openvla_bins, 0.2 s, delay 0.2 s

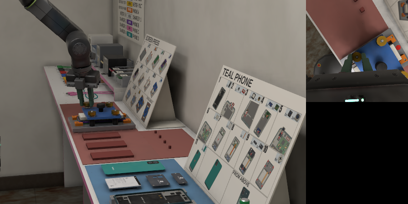R -236 1 1820, 6 86 51, 97 6 -22, 25. Base. Camera 498, 1 -97 -23

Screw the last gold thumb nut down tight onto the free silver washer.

128 128 128 128 128 128 82 128 128 128
